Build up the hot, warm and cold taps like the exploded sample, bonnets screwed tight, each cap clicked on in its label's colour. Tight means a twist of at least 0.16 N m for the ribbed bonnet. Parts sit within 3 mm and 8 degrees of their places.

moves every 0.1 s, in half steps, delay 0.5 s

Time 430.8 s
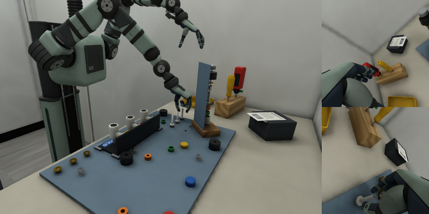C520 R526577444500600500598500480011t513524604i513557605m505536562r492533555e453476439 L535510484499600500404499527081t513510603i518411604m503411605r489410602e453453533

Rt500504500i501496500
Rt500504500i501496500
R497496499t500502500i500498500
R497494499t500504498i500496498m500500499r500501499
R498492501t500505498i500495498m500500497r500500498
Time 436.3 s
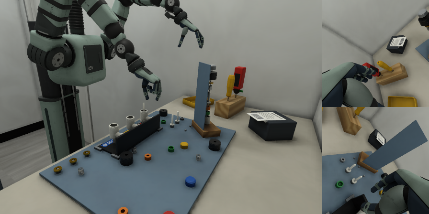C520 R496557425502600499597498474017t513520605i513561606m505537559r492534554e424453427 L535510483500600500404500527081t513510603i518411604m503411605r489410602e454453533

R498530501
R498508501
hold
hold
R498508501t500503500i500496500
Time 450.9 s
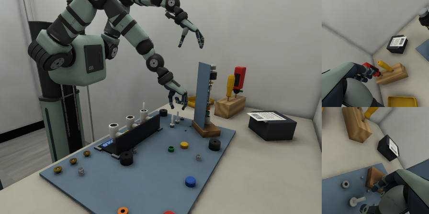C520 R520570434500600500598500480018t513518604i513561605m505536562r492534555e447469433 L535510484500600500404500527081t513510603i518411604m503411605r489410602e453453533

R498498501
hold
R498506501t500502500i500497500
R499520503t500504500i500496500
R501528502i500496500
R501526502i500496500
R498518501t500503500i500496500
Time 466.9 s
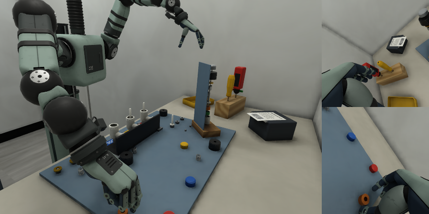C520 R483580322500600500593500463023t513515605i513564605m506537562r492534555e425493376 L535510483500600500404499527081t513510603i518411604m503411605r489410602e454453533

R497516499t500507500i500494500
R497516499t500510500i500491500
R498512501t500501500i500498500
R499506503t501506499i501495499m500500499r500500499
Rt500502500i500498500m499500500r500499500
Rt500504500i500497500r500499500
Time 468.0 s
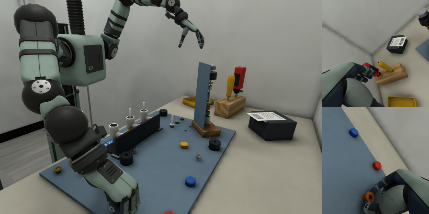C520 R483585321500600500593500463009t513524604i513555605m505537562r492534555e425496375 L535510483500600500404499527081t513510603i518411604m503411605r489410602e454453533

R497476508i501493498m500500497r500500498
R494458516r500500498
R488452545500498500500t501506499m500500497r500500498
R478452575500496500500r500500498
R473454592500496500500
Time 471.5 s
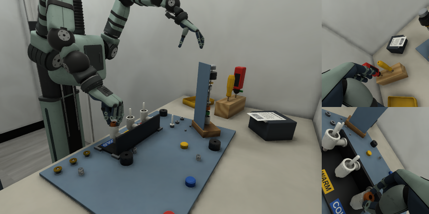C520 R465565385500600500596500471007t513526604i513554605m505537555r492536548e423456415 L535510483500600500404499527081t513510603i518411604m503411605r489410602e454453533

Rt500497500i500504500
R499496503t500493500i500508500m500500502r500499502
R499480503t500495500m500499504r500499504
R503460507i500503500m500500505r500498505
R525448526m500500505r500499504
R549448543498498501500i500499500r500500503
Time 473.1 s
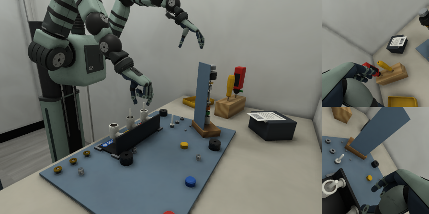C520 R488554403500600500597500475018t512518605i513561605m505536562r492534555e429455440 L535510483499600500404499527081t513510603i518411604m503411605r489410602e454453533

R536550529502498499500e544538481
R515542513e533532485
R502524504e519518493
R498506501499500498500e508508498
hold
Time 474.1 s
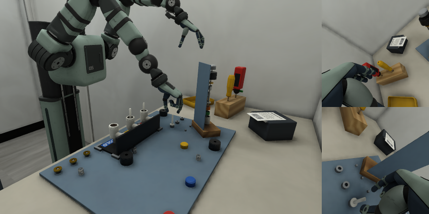C520 R514570425500600500598500480018t512518605i513561605m505536562r492534555e444466436 L535510483500600500404500527081t513510603i518411604m503411605r489410602e453453533

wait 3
R498514501t501504500i500497500
R500528500t501505500i500495500
R500530500t500505500
R498524501t500505500i500495500
Rt500504500i500495500
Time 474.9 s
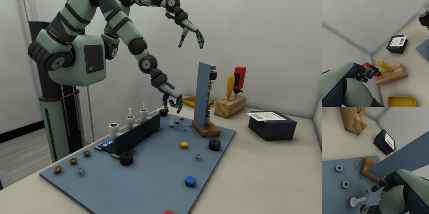C520 R514570424500600500598500480018t512518605i513561605m505536562r492534555e444466436 L535510483499600500404499527081t513510603i518411604m503411605r489410602e453453533

R497502499t500504500i500495500
Rt500504500i500495500
Rt500505500i501495500
R498498501t500505500i501494500
Rt500505500i501494500
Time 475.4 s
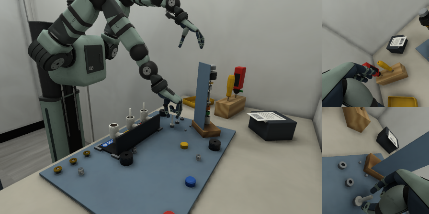C520 R514576424500600500598500480010t513523605i513556605m505536562r492534555e448470435 L535510483499600500404499527081t513510603i518411604m503411605r489410602e454453533

Rt499505500i500494500
Rt500504498i500496498
Rt501505497i501494497m500500498r500500498
R498496501i501495498m500500497
R498494501t501506498i501498498r500500497
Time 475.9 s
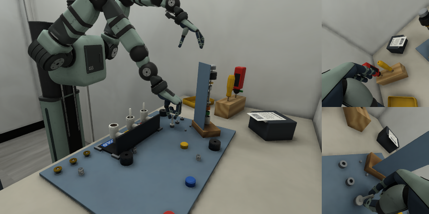C520 R514576424500600500598500480000t513530605i514548606m505536562r492534555e448470435 L535510483499600500404499527081t513510603i518411604m503411605r489410602e453453533

R498492501t501506499i500499499m500500497
Rt501507498r500500498
Rr500501498
Rt500505499
hold
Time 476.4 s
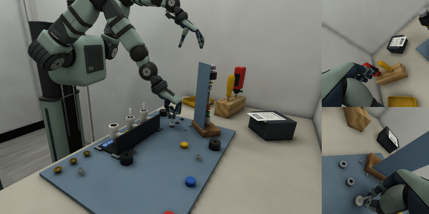C520 R514576424500600500598500480000t513529605i514544606m505536560r492534554e448470435 L535510483499600500404499527081t513510603i518411604m503411605r489410602e453453533

R497496499
R496476497
R494454492
R483438473
R469432448500502500500
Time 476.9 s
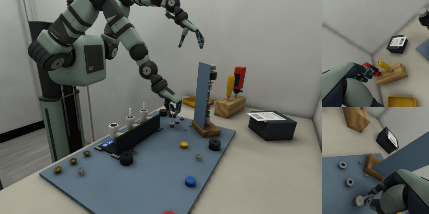C520 R514575424500600500598500480000t513531604i513547606m505536558r492535551e447469435 L535510483499600500404499527081t513510603i518411604m503411605r489410602e453453533

R455440428500504500500
R444454420500504500500
R435466423500504500500
R426472427500504500500
R419476432500504500500
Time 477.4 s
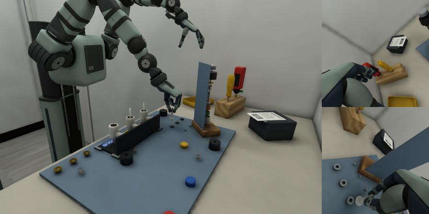C520 R512565420500600500598500479000t512531605i513547606m505536558r492535551e439462432 L535510484499600500404499527081t513510603i518411604m503411605r489410602e453453533

R414480439501504502500
R407484444501504502500
R404488452500504500500
R410494465e451488494
R423502477500502500500e479490512
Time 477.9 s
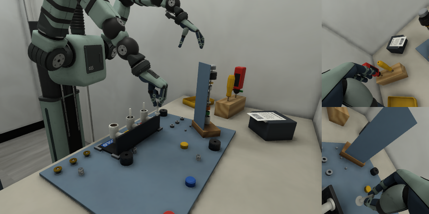C520 R497555401501600500597499476000t512531605i513547606m505536558r492535551e426455423 L535510483499600500404499527081t513510603i518411604m503411605r489410602e454453533

R448506489e499496512
R472510498e506500504
R487508500e509502500
hold
hold
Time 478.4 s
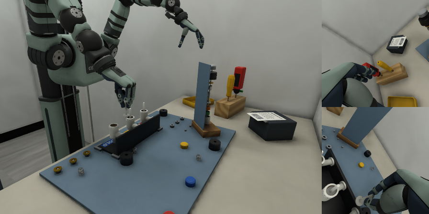C520 R473551386500600500596500472000t512531605i513547606m505536558r492535551e408450416 L535510483500600500404499527081t513510603i518411604m503411605r489410602e454453533

hold
hold
hold
R499498503
hold
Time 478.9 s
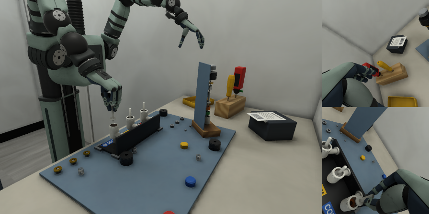C520 R465553384500600500596500472000t512531605i513547606m505536558r492535551e408450417 L535510483499600500404499527081t513510603i518411604m503411605r489410602e454453533

R499498503
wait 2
R499510503
R499520503e528510493
R498522501e534510497
R500520500e531510496
R499520503e530512493
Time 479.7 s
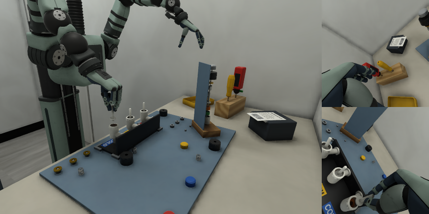C520 R465553384500600500596500471000t512531605i513547606m505536558r492535551e408449418 L535510483500600500404499527081t513510603i518411604m503411605r489410602e454453533

R497520504e531512494
R497514504e526510499
R498506501e521508503
hold
hold
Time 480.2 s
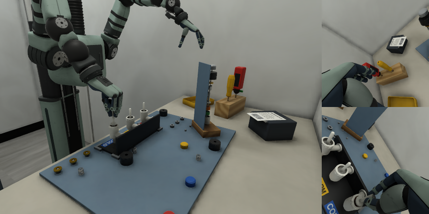C520 R466558384500600500596500471000t512531605i513547606m505536558r492535551e414451416 L535510483499600500404499527081t513510603i518411604m503411605r489410602e454453533

R499500503t501503499
Rt500501500i500499500
Rt500499500i500501500
hold
Rt500499500i500501500
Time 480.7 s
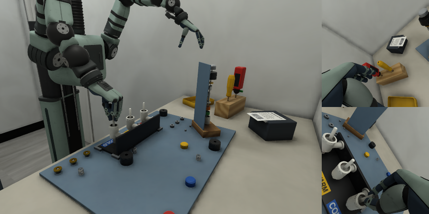C520 R465561384500600500596500472000t512531605i513547606m505536558r492535551e419453416 L535510483499600500404499527081t513510603i518411604m503411605r489410602e454453533

Rt500499500i500501500
Rt500497500i499503500
R498496501t500494500i499507500m500500501r500500501
R498478501t500491500i499509500m500500502r500499503e504494522
R498460501r500499504e505490544
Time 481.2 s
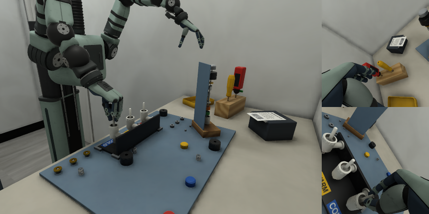C520 R465561384500600500596500471000t512530605i513548606m505536558r492535551e419453416 L535510483500600500404499527081t513510603i518411604m503411605r489410602e454453533

R497452504m500500502e503490554
R497454504m500500502r500500502e503492549
R498470501e505496529
Rm500500502
hold
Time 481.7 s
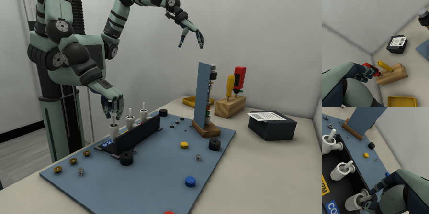C520 R465557384500600500596500472012t512522605i512557606m505536559r492534553e419452421 L535510483500600500404499527081t513510603i518411604m503411605r489410602e454453533

hold
hold
Rt500497501i501505501m499500504
Rt500488502i500515501m499503518
Rt500478501i505524500m498521536
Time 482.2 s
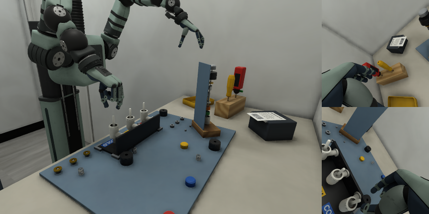C520 R465551384500600500596500471015t512520605i512558606m506536562r492534555e420451428 L535510483500600500404499527081t513510603i518411604m503411605r489410602e454453533

Rt501475498i505523498m498541537
Rt501481497i505516497m501548523
Ri504508498m502531507
Rm502517500
hold
hold
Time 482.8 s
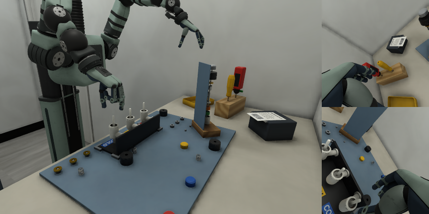C520 R465551384500600500596500472036t512508607i513573607m504540582r492534555e420451428 L535510483500600500404499527081t513510603i518411604m503411605r489410602e454453533

R492496488t500506501i500498501m500498500e509504496
R485500474t500510501i500495501m500493500e517510485
R478518457500502500500t500512501i500491501m500490500e518516458
R473540447500506500500t500511500i500490500m500489500
R472554440500506500500t500511500i500490500m500489500
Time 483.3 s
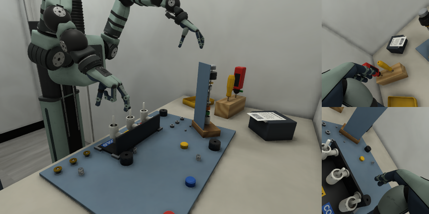C520 R465551384500600500596500472081t513490603i520589604m505588605r492534555e420451428 L535510483500600500404499527081t513510603i518411604m503411605r489410602e454453533

R469560439500506500500t499511500i500490500m500489500
R470562441499506498500t500512500i500490500m500489500
R471562443499506498500t500507500i500489500m500489500
R472558445500506500500t500504500i500490500m500495500
R473552448500506500500t500503500i500495500m500495500
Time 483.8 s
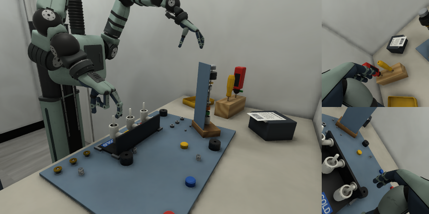C520 R461557374500600500595500469061t513504604i520578605m505577605r492534555e423456415 L535510483500600500404499527081t513510603i518411604m503411605r489410602e454453533

R479540459t500500499i500499500m500499500
R485528472t500504499i500498499m500496499r500500499
R491512486t500501500i500499500m500499500r500500501
R497502499t500502500i500498500m500498500r500499500
Rt500499500i500500501m500501500r500500501
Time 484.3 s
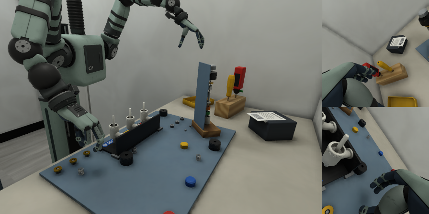C520 R453574357500600501593500464034t513516605i520562606m505563605r492534555e422468393 L535510483500600500404500527081t513510603i518411604m503411605r489410602e454453533

Rt500500501
R499500503i500498500m500498500
R497508504t500504500i500494499m500494500
R495518504t500508500i500493499m500491500
R495520504t500510500i500494500m500495500
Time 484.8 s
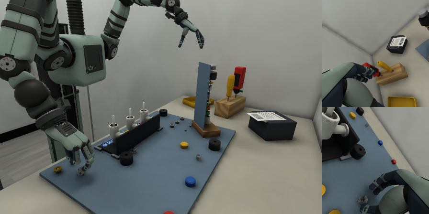C520 R450579351500600500593500463029t513518604i520560605m505560605r492534555e421472389 L535510483500600500404499527081t513510603i518411604m503411605r489410602e454453533

R497516504t500505500i500496500m500495500
Rt500504500i500496500m500496500
Rt500503499i500498500m500498500r500500499
R499498503t500508498i500497499m500497499r500500497
Ri499497499
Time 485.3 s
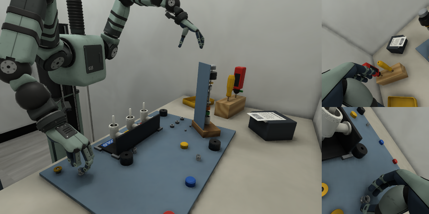C520 R450582352500600500593500463018t513523605i520555605m505554605r492534556e422474387 L535510483500600500404499527081t513510603i518411604m503411605r489410602e454453533

Rm500496498
Ri499497499r500500498
Rr500500498
R498494501r500500498
R499478503
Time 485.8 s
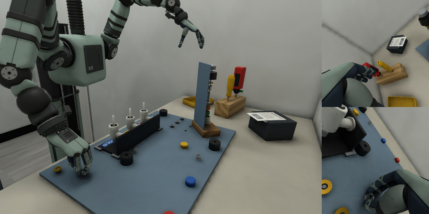C520 R450584352500600500593500463009t513529604i520551605m505550605r492534555e422475386 L535510483500600500404499527081t513510603i518411604m503411605r489410602e454453533

R500456504t501506498m500497499r500500498
R502430510
R508412521500498500500
R518408538r500501499
R526418554498496501500
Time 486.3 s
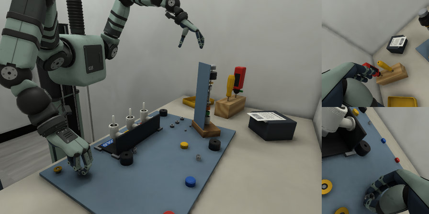C520 R450583352500600500593500463008t513529604i519550605m505550605r492534551e422473387 L535510483500600500404499527081t513510603i518411604m503411605r489410602e454453533

R534436568
R541450578500496500500
R545462585
R546472587501498502500
R547478590501496502500
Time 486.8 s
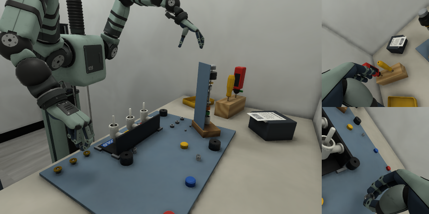C520 R452565356501600500593500464008t513529604i519550605m505550605r492534549e420462400 L535510483500600500404499527081t513510603i518411604m503411605r489410602e454453533

R547484590500496500500e526502592
R550488591499496498500e523508595
R548492592502496499500e506508583
R547494590e485500562
R546496587500498500500e477494544
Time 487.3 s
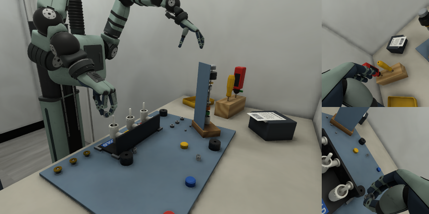C520 R464552377500600500594500467008t513529604i519550605m505550605r492535549e423453425 L535510483499600500404499527081t513510603i518411604m503411605r489410602e454453533

R541500578e481494529
R535502565499498498500e488498517
R524504546e496500506
R512506525e502500499
R505506511e505502496
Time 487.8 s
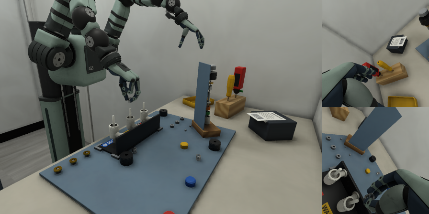C520 R478550402500600500595500470008t513529604i519550605m505550605r492535549e425454448 L535510484499600500404499527081t513510603i518411604m503411605r489410602e454453533

R499502503
hold
hold
hold
hold
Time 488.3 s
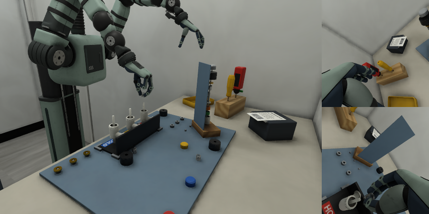C520 R486551418500600500596500471008t513529604i519550605m505550605r492535549e422453453 L535510484499600500404499527081t513510603i518411604m503411605r489410602e454453533

hold
R497498499
Rt499505499
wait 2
R496510502
R496520502e514502482
R496520502e513500476
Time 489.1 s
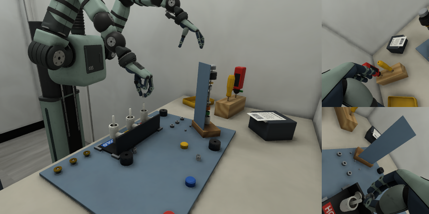C520 R486551418500600500596500471008t513529604i519550605m505550605r492535549e422453453 L535510483499600500404499527081t513510603i518411604m503411605r489410602e454453533

R497516499e511500477
R497518499t501506498i500498500e514504478
R498522501e517506479
R498522501e518506478
R498524501e520508477
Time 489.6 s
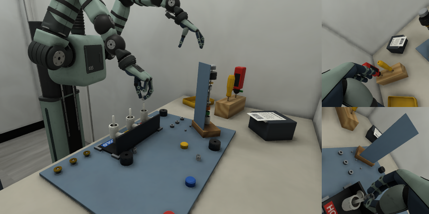C520 R486554418500600500596500471008t512529604i519550605m505550605r492535549e423453450 L535510484499600500404499527081t513510603i518411604m503411605r489410602e454453533

R498524501e520508477
R498522501e518508478
R498514501e512506479
R498506501e505502482
Re501502488
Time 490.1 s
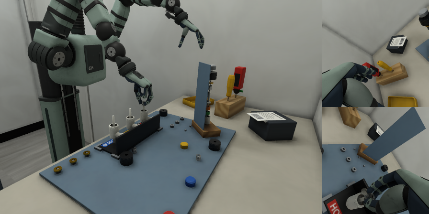C520 R486561418500600500596500471008t513530604i520550605m505550605r492535549e427454444 L535510483500600500404500527081t513510603i518411604m503411605r489410602e454453533

hold
hold
hold
R500500500t500503499i500498499m500498499
Rt500499500i500499500m500499500
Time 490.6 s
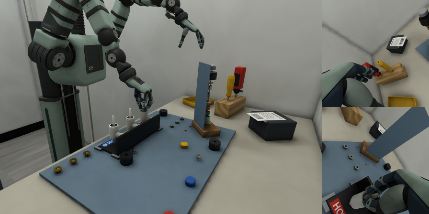C520 R486564418500600500596500471008t513530604i520550605m505550605r492535549e429455440 L535510483499600500404499527081t513510603i518411604m503411605r489410602e454453533

R498500501i500501500m500501500
Ri500502500
Rt500499500m500502500
Ri500502500m500502500
Rt500495500i500505500m500505500
R497496499t500494500i500506500m500506500r500499503
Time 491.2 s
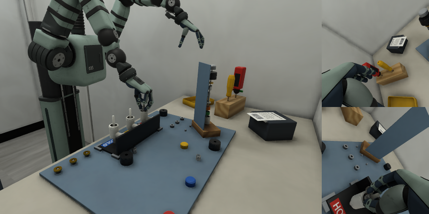C520 R486564418500600500596500471009t512528604i520550605m505550605r492535549e429455439 L535510483499600500404499527081t513510603i518411604m503411605r489410602e454453533

R497480499t500494500r500499505
R498460501
R498450501m500501500r500500504
R496452502
R498470501
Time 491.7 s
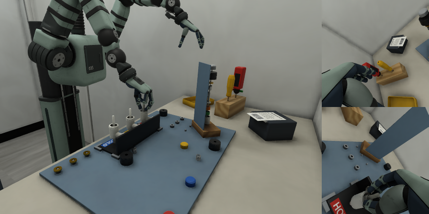C520 R486564418500600500596500471014t512526604i520553605m505553605r492535549e429455439 L535510483499600500404499527081t513510603i518411604m503411605r489410602e454453533

hold
hold
hold
hold
Rt500497501i499505501m500497498
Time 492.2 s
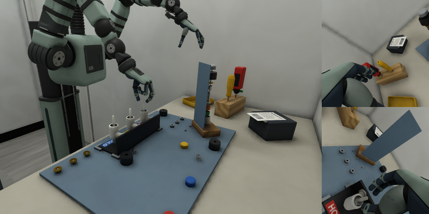C520 R485554418501600500596499471025t512521604i520558605m505558605r492534555e420450441 L535510484500600500404500527081t513510603i518411604m503411605r489410602e454453533

Rt500487502i498515502m499486488
Rt500477500i495524500m499480474
Rt501474498i495524497m500483467
Rt501481497i495516496m501494474
Ri497508498m501500485
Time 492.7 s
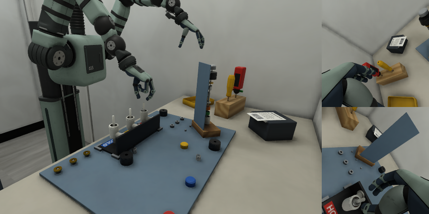C520 R486554418500600500596500471025t512521604i520558605m505558605r492534555e420451441 L535510483499600500404499527081t513510603i518411604m503411605r489410602e454453533

Rt500496499m500500492
hold
hold
R485492487t500506501i500498500
R470484470t500510501i500495501
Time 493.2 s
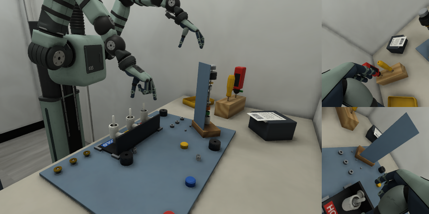C520 R486554418500600500596500471055t513494604i514586604m505537570r492534555e420451441 L535510483499600500404499527081t513510603i518411604m503411605r489410602e454453533

R453482447t500512501i500492501
R438486430501502497500t500511500i500491501e458488449
R430492422500504496500t500511500i500490501e469492468
R429494421498504496500t500506500i500490500e484498481
R432498422498504496500t500506500i500489500e486500467
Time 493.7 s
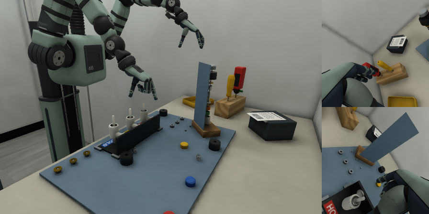C520 R485553417500600500596500471059t513491604i513588604m505537563r492534555e419450441 L535510484499600500404499527081t513510603i518411604m503411605r489410602e454453533

R432506422498504496500t500504500i500498500e486504447
R432520422498504496500t500509499i500496500m500500498r500500498e500512438
R434534425498504496500t500501500m501500500r500499500e520522431
R443554436498504496500i500498500r500500501e540536417
R454574449498504496500t500504500i500493500m500500499r499500500e554554404
